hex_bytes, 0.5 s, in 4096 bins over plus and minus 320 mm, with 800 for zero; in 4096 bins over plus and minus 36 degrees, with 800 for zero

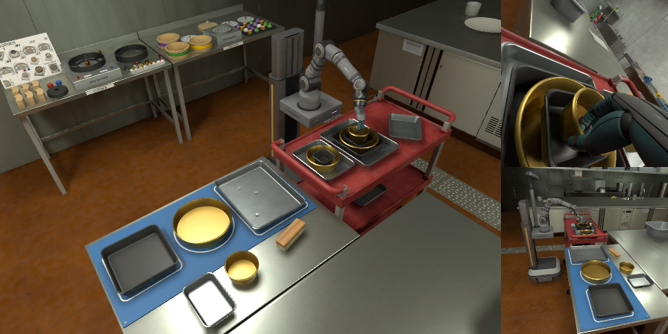R 498 1055 1462, -1 100 -3, -17 -3 -98, 0, tips 15 28 106, 18 39 99, 4 39 94. Base. Camera 1990, -3 66 75, 100 5 0

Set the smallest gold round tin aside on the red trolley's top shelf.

7FC80277A8237FB803FFF800800800800800800800800800800800800
